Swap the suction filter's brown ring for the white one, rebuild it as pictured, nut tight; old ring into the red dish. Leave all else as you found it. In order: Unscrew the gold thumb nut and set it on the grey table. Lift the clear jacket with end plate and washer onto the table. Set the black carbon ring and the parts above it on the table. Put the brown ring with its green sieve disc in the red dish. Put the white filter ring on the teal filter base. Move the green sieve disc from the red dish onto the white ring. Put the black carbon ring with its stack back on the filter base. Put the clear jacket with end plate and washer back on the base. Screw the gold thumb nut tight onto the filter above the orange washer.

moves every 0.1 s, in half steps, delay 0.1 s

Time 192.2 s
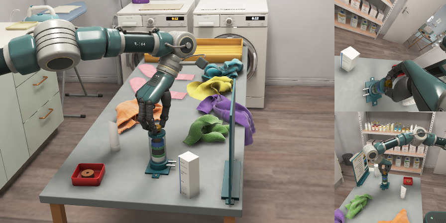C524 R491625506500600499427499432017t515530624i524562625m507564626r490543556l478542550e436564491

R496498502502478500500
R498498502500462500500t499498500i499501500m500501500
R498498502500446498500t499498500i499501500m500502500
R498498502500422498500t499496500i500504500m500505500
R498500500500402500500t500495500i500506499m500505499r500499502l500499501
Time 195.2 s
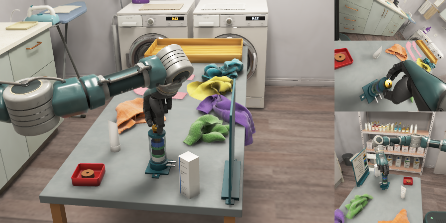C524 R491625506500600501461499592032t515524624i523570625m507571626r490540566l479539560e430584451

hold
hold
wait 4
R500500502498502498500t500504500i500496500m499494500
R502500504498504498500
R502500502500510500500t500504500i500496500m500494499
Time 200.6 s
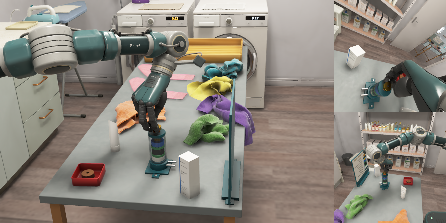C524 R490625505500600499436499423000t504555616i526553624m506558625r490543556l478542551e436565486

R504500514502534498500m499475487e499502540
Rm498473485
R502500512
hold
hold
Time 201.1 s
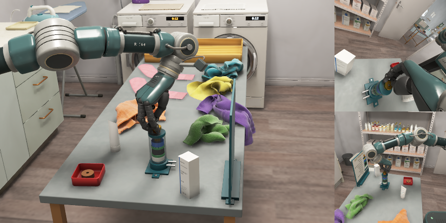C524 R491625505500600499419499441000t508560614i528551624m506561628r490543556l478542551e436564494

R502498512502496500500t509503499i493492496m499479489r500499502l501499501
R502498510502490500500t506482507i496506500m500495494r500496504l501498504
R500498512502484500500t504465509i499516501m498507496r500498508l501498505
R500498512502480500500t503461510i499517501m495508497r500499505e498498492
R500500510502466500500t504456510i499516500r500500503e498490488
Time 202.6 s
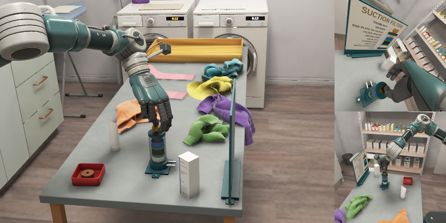C524 R493623503502600499560499420023t516532622i524570625m506570625r490540566l478539559e427549462

R483516522500386504500e463516411
R492512504498408500500t498496500e468524423
R496500496500434498500t493525501e474518443
R498498498500462498500t493529500
Rt496519499
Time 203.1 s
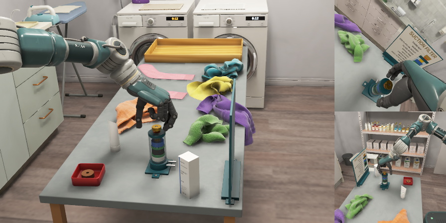C524 R491625507500600500600500494051t519504626i524570625m506570625r490540566l478539559e418551444

hold
hold
hold
hold
hold
R498500500
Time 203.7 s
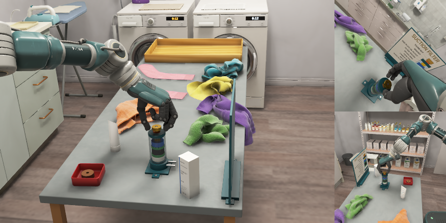C524 R491625506500600500600500500033t515523625i524570625m506570625r490540566l478539559e417552442

hold
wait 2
R498500500500502500500t500505500i500495500m500495500
R498500498500504500500
R498500498500508500500t500505500i500495500m500495500
R498500500500514500500t500501500i500495500m500495500
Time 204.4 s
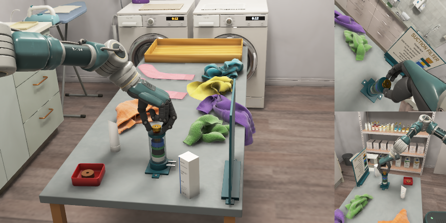C524 R491625505500600500600500498025t515526625i524566625m506566625r490540566l478539559e417552442

R498500502500524500500i500495500m500495500
R498500504500534500500i499500500m500495500
R496500504500544500500i500501500m500495500
R496498504500550500500m500495500e521488545
R496498502500554500500t501508498i500496499m500497498
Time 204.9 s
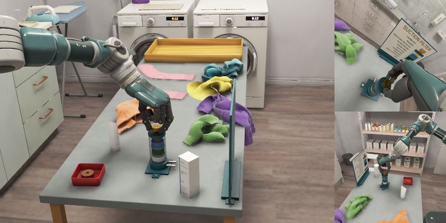C524 R491625505500600500595500470020t515526625i524564626m507559626r490540566l478539559e420551447

R496498504498554500500t502521494i498489497m499491495r500500498l501500498
R496500504498554500500t504533487i497483494m499485491r500500497
R498498504500554500500t506538483i497481493m498481490r500500497l501500497
R498498504500554500500r500500497e521502549
R498498504500554500500t511535484i497481492r500500497l501500498
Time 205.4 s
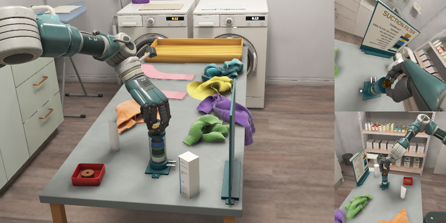C524 R490625505500600500570500429012t509532623i525562625m506556624r490540563l479539557e425549458

R500498504500554500500m500486492r500500497l500501498
R500498504500554500500t515532485i495480491r500500497l500500498
R500498504500554500500t517532485m500485492l500500498e517512546
R502498506500552500500t518531485r500501497l500501498
R506496508500540500500t512531485i494481493m499489495l500501498
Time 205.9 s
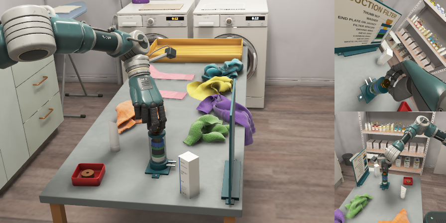C524 R489626505500600499530499405001t507539621i527560624m507550621r490540559l479540553e430551469

R508496508502526498500
R508496508502518498500
R504498506502518500500t515525488i494479492m500486493r499501499l500501499
R502502510500516500500t514520490m501483490
R502502510500518500500t514520490i496480492m500482490r500502499
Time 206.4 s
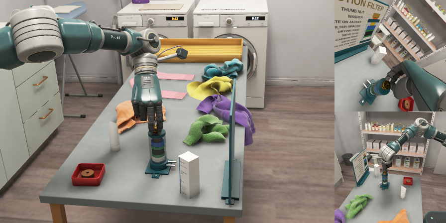C524 R490625505500600499507499400000t504550617i524558625m505554625r490541557l478541551e432554474

R502502510502530500500t515520490i496479491m499481489
R502502510502544498500t515520490m499480489
R502502512502550498500t514521489i491485493m498479488e511520534
R504502512502552498500t515520490i491485493m498478488
R504500512502552498500
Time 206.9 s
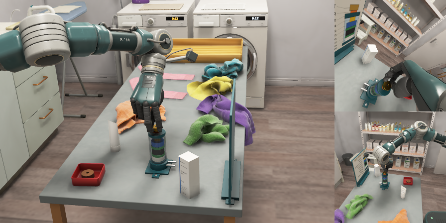C524 R490625505500600499473499404000t504553616i529552624m507556626r490543556l478541551e434558480

R504500512502552500500t515519490i491485493m497477487
R502500514502552500500
R502502514502554498500m497475487e507524538
R500502514502554498500t513515492m497473485e503510548
R498502514502550498500i492486494e501504550
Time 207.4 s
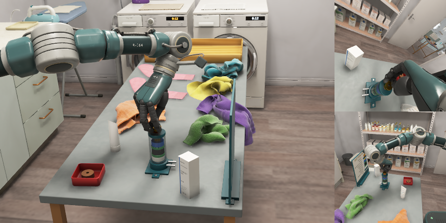C524 R491625505500600499431499428000t507560614i527549624m507560629r490543556l478541551e436564487

R498500514502530498500t511512493e501504536
Rm496470483
R495500518504500500500t510512493i495487493
Ri495487493
hold
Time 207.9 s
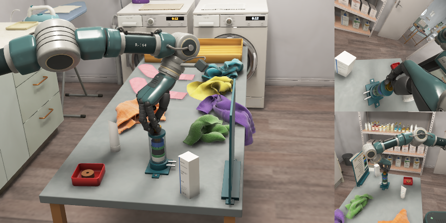C524 R491625504500600498418499442000t509561614i522547624m508560629r490543556l478541551e436564493

R495500520
R496500516504494500500t508501499i498495496m496479488r500499502l500499501
R498498514504490500500t506480508i500509501m498496494r500499503l501498506
R498498514502484500500t504465510i500520502m497508496r500498508l500498505
R496500514502478500500t504462510i500522501m496509496r500499505l500499503e500498492
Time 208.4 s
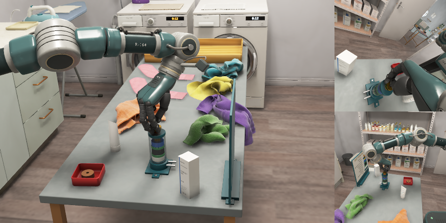C524 R491625505499600499421499439000t513559615i524554624m510563628r490542559l479540554e436564494

R500504510502464498500t502457509i500515500l500500502e499492478
R504512502502446500500t500462506i500506500m499504500r500500502e495484470
R506510502504420500500t500460506i500500501l501500502e489462466
R506510506502400500500t501458505r500500502e485458450
R506512508502390500500t502456505i500499500r500500502l500500502e484464434
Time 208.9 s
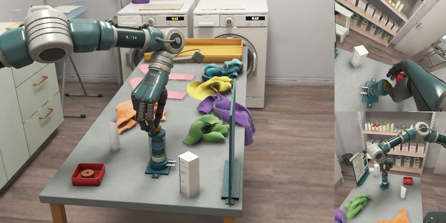C524 R490624505500600499456499410017t514539619i524571626m506571625r490540564l479539558e435558488

R504512514502386500500t503457504m500499500e482476419
R504512516502384502500t504457504l500500501e478478419
R499514520502384502500t505457502e472478419
R495514520502386502500t505457502e468482417
R491516522502384502500t505456501e465492409
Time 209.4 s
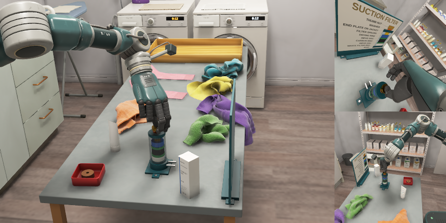C524 R492623503501600499549498413022t515533621i524570625m506570625r490540566l479539559e429549468

R487516522502384504500e465504407
R485518518500384504500t504459500e463518405
R496506500500386500500t498509501e459526405
R496498496500388498500t497528502
R496496498502400498500t496527501
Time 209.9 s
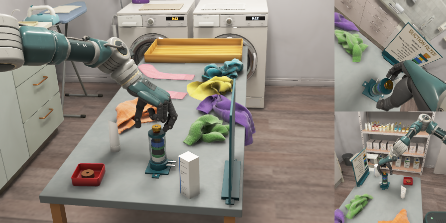C524 R491625507499600499600501494054t518501625i524570625m506570625r490540566l479539559e420550447

R498498500502414498500t498515499e479534451
R500498502500420498500t499507499
R500498502500422498500e497560468
R498498500502424500500e507590472
R498500498502428500500e511594482
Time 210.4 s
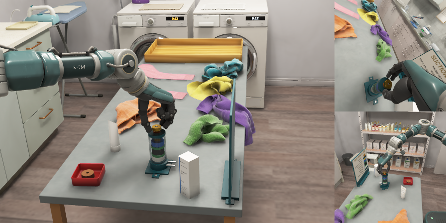C524 R491625506500600499577501563032t515523624i524570625m506570625r490540566l479539559e415560434

R498500498500436500500
R498498502500450498500
R498498504500472498500
R496500502
hold
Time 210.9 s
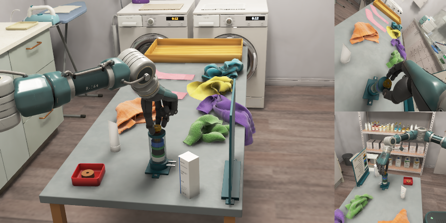C524 R491625506500600500545500590032t516523624i524570625m506570625r490540566l479539559e417574433

hold
R502500500500502500500t499503500i500496500m500496500
R504500500500504500500t499504500i500495500m500495500
R502500500500508500500t500504500i500495500m500495500
R498500500500514500500t500504500i500495500m500495500
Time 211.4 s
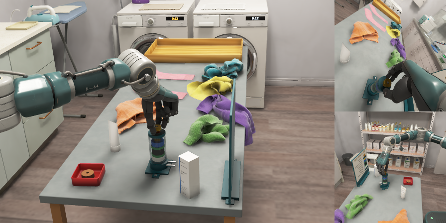C524 R491625506500600500546500589025t515526624i524566625m506566625r490540566l479539559e417575433

R498500500500524500500t500504500i500497500m500495500
R498500500498536500500t500504500i499500500m500495500
R498498500498556500500t500500499i499498500m500499500
R496498502498572500500t502514496i498490497m500494497r500500499l500500499
R496498502500580498500t504528489i498482494m499488494r500500497l501500497
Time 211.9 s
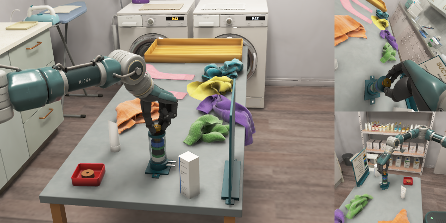C524 R491625505500600499573501569019t514529624i524566626m506561625r490540566l479539559e415571431

R496498504500582498500t506536483i497477491m499484491
R496498504500576498500m499486493r500500497l501501497
R498496506500564498500t510532484i495476490m500493497r499500497
R496496510500556500500t511524488i495478492m500494498l500500498
R492500512500554502500t510523489i497480492m499491496r500500497l500500498
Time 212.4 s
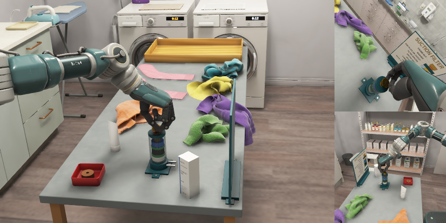C524 R492625504501600500599499511000t510548618i522559624m506553622r490540562l479540555e416563435

R490502512500554502500i499482493m499487494l500500498e525486539
R490502512500552500500t509520490i498481493m499485493r500501497l500501498e525486541
R490502514500552502500m499484492l500501498e525490541
R490502514502552502500t509521489i496481492m495482490r500501498e527494545
R490502514502552502500i496481492m496481490r500501498l500501499e527496547
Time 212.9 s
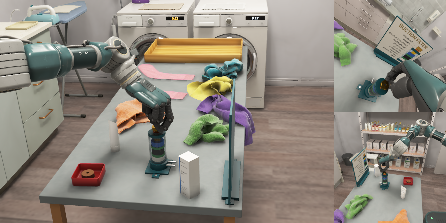C524 R492625504501600499593499463000t510551618i524556625m507557625r490541558l478541552e422560443

R490502514500552502500l500501499e527498549
R490504516500552502500t509520489i491484493m499480489r499501499e527502551
R489504518500552502500m499479489r499501499
R490504516502552502500i493484493
R490504516502552502500i495481491
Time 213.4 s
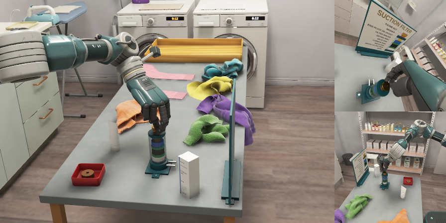C524 R491625504502600499566498424000t509554617i524555625m506558626r490542556l478542551e428559455

R492504516502552502500t509518489m499477488
R492504516502552504500t509518489i492485493m498476487e521512551
R492504516502552504500e519510551
R492504516500554504500i492485493m498475486e514502554
R490504516502554502500m497474486e512498554
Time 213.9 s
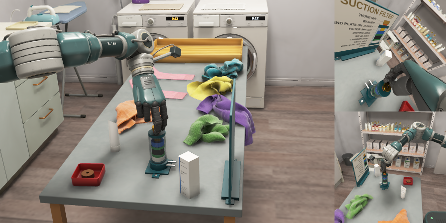C524 R492625505501600499523499403000t513557616i527551624m508560628r489543556l478542551e432561466

R490504514502552502500e509494552
R490504512502552502500t506515491i493485493e509502548
R490502512502552504500
R488502514502552504500i494485492m498473485
R488504516502552504500i496484492
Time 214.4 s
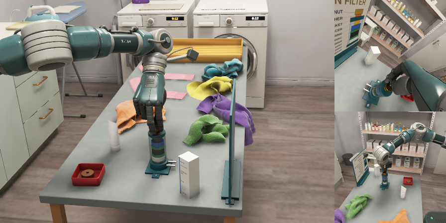C524 R492625505502600499476499403000t512560615i523550625m506560629r489543556l478542551e435560478

R488502516504540502500i496484492
hold
hold
R490502516502498504500
Rt505508496i497489495m497475487r500501498l500501499
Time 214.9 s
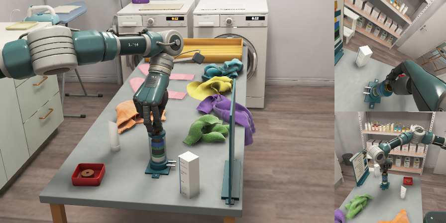C524 R492625504502600499454500411000t513560615i523548624m508560629r489543556l478542551e436564481

Rt504501500i498493496m497479489l500501498
R498498502500500500500t502494504i498498498m498483492r500501498
Rt501487507i498502500m499487495r500501498l500501498
Rt502485507i500503501m499489495r500501500l500499501
Rt502486506r500499503l501498503
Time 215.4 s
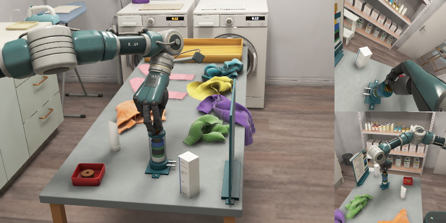C524 R492625504502600497454498411000t513557618i523549623m507560629r490544553l477543548e436564482

Ri500501501m499489495r500498505l501498504
Rl501499503
R496496508t502483506i501505501m500494496r500499504l501499503
R496488508504500502500t502474507i502514502m500504497r500499504l501499504
R496480512506500504500t502468506i501521501m499512496l500499504
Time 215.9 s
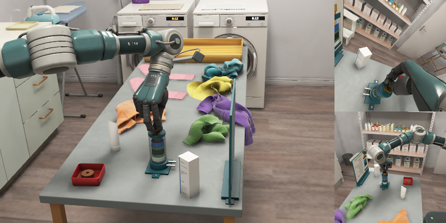C524 R492624504502600497454498411000t513553619i524551624m507559628r490541560l478540554e436564482

R494476516506498504500t502468505i500518501m500513498r500500502l500500503e500488512
R492480516504498504500i499510500m499509500r500500502l500500502e498486512
R492484512504500502500t500495500m500503500r500500502l500500502e498488510
R494494508r500500502
Rr500500502l501500501
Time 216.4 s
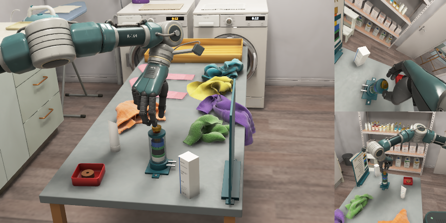C524 R491619507500600501454501411037t515520625i524572626m506572625r490541564l478540558e435561483

hold
Rl501499501
Rr500499501
hold
R496498502
R496498504
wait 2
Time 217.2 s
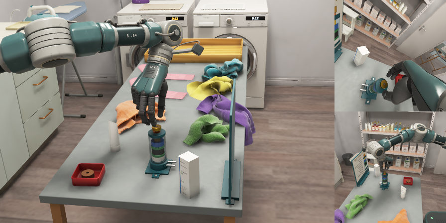C524 R490619507500600501454501411036t515521625i524572626m507572625r490540566l479539560e435560483

hold
R498488500t500499500i500502500m500502500
R496474500t500493500i500507500m500507500e498484510
R490456500e490464510
R482444501e484452508
R472434497e478442497
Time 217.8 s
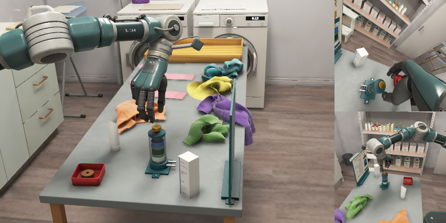C524 R490615507499600501454501411047t515516625i524578626m507578625r490540566l479539560e434556484

R464432495e472438491
R462438495e472444491
R468452497e476458495
R478466499e484474498
R486478502e492486500
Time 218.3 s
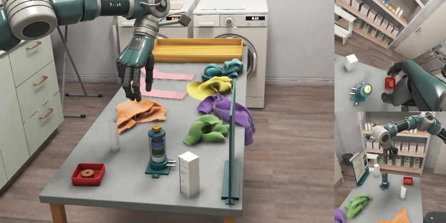C524 R482599506500600501454501411050t515514625i524579626m507579625r490540566l479539560e427541482

R492490502e498496502
Re500500502
hold
hold
hold
